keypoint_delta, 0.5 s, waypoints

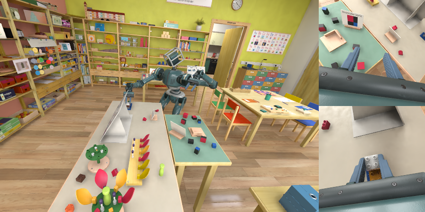R -286 622 1306, 5 71 -71, -100 0 -7, 30. L 324 392 1237, -52 67 -54, -71 1 70, 56. Base. Camera 695, 4 44 90, 100 -9 0

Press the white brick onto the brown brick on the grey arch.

R499525499471504502530504506 L500500500 B500500500
